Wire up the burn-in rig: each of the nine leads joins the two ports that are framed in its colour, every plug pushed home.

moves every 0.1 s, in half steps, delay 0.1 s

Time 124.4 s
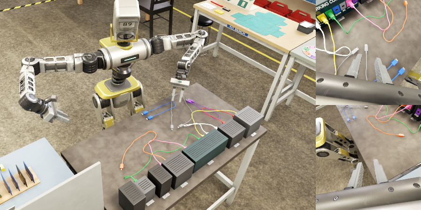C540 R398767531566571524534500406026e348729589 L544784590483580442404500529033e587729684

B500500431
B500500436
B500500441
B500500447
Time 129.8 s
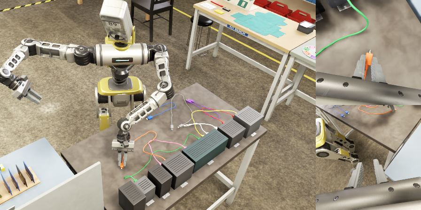C540 R363767559571571500500500400026e335729630 L476817500499587450400500502015e528746572

L550422532500492500500e566440508
L577432548500488500500e588446519
Re501500502 L593452560500486500500e599456533
L604470567502484499500e601464545
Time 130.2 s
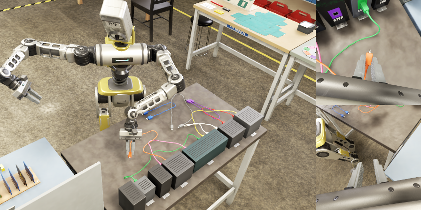C540 R363767559571571500500500400026e335729630 L488802507502586449400500496015e541735574

L609484570502482499500
L612494571502482499500
L612500571500480500500
L610502571500480500500e577492569
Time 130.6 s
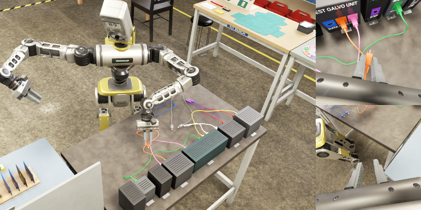C540 R363767559571571500500500400026e335730630 L511799522508586450401500483015e562730584

L609502570502478499500
L608500568502478499500
L609502570502478499500
L609500570499480498500
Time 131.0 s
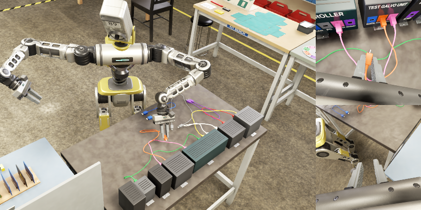C540 R363767559571571500500500400026e335729630 L534799537516586452405500468015e579729601

L607502570499480498500e549502606
L607502570500478500500
L607500568500478500500
L609500570502480499500
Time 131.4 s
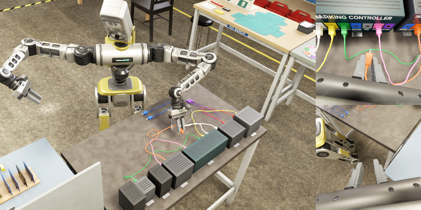C540 R363767559571571500500500400026e335729630 L557799551523586455411499454015e590731624

L609500570502482499500
L608500568500482500500
L607502568499482498500
L607506570499484498500e479526604
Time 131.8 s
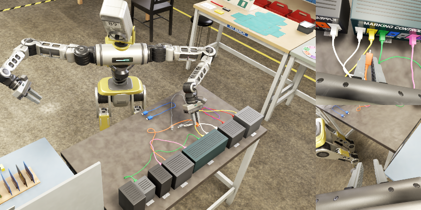C540 R363767559571571500500500400026e335729630 L580799566529586459418499442015e593735650

L607514568500486500500e476526594
L600526556500488500500
L591536542500492500500
L567538518
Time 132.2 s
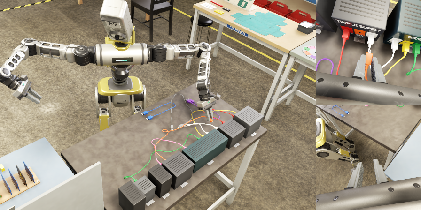C540 R363767559571571500500500400026e335729630 L604805580533586462424500435015e588740671

L543532496
L520520489
hold
hold
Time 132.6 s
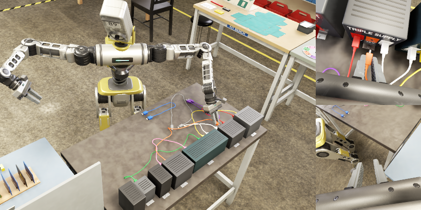C540 R363767559571571500500500400026e335729630 L610809579533586462425500434015e589739669

hold
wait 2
L497500499
hold
hold
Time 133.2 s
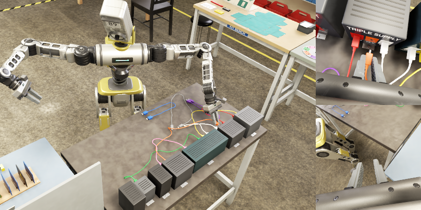C540 R363767559571571500500500400026e335729630 L610809579533586462425500434015e589739669

hold
L511500490502498499500
L523500480
L524500477
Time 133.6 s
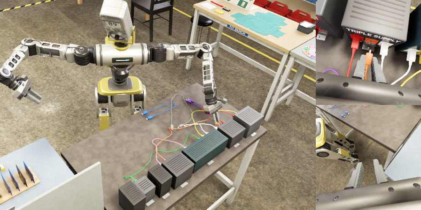C540 R363767559571571500500500400026e335729630 L611809578533586463425500434015e589739668

L519500481
L516500484499500498500
L515500482
L517498482
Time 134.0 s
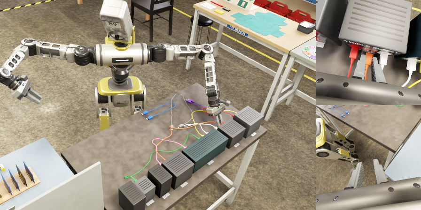C540 R363767559571571500500500400026e335729630 L615809574534587463425501434015e591738663

L520500479
L520500479
L518500479
L513500487
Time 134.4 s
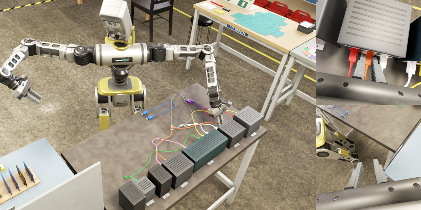C540 R363767559571571500500500400026e335729630 L616809573533587464425501434015e591737660

L506500494
L503500497
L498500501
L498500501
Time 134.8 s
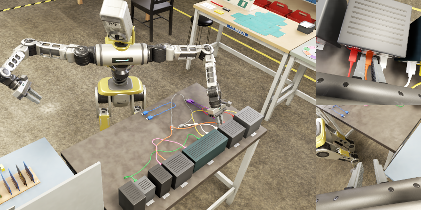C540 R363767559571571500500500400026e335729630 L616809573534587463425501434015e591737661

hold
hold
L498500501498500501511
hold
L499500503500500500500
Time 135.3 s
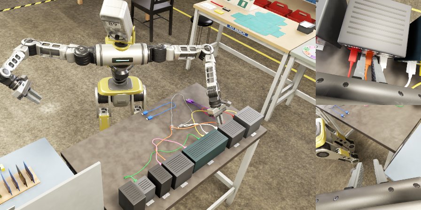C540 R363767559571571500500500400026e335729630 L616809573534586462425500434023e591738661

hold
L498490507
L490472516
L487458525503510501500e486514542
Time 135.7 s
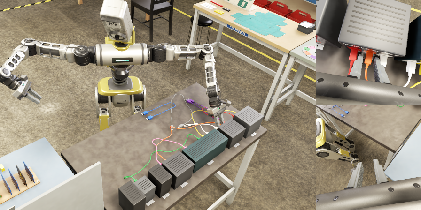C540 R363767559571571500500500400026e335729630 L615808574534586462425501434026e590738664

L491456537506526504500
L497468543511542507494
L506484544513554508500
L512494542515558508500
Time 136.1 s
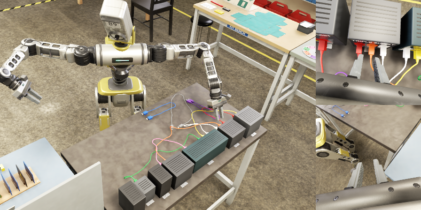C540 R363767559571571500500500400026e335730630 L614800581525589461415501447019e587740673

L512498538516560505500e496506508
L512498536516560503500
L511500534517560501500
L511502534516560499500
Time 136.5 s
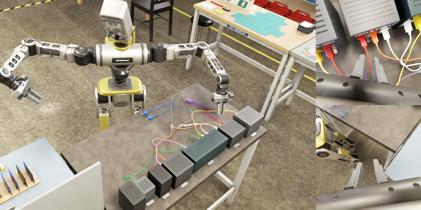C540 R363767559571571500500500400026e335730630 L616799589505593465401500487020e586741675

L511506534516560497500
L512510536518560496500
L512512536517560494500
L511518534515558493500
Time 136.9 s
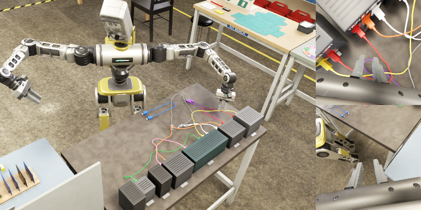C540 R363767559571571500500500400026e335730630 L618800597493597477405500531020e587740672

L509526533514554491500
L506532525512542492500
L502534514506528494500
L502528506503514497500e501504496
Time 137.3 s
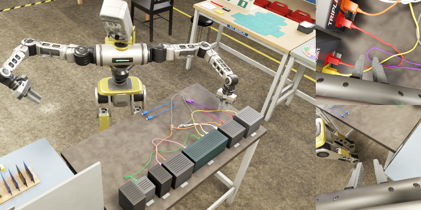C540 R363767559571571500500500400026e335730630 L620806604492599491425500566020e588738670

L501514502e499508498
L500502500500502500500
hold
hold
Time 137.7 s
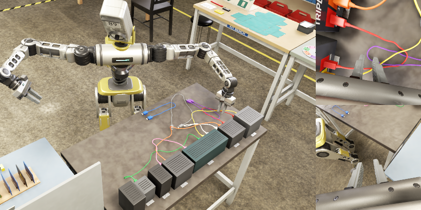C540 R363766559571571500500500400026e335729630 L620809604492599492428500569020e589739669

L499524498500498500494
L498546494
L498552494
L498544494
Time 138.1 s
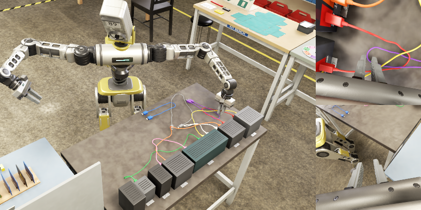C540 R363767559571571500500500400026e335729630 L620815604492599492428500569014e589739667

L497532499
L497522499
hold
L500504500
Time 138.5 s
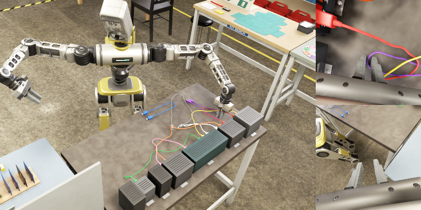C540 R363767559571571500500500400026e335729630 L620821603492599492427500569014e590738665

L500502500499500498486
hold
hold
hold
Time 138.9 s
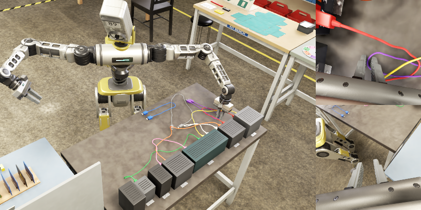C540 R363767559571571500500500400026e335729630 L620822603493599492428501569014e590738665

hold
hold
L501502497500500500500
hold
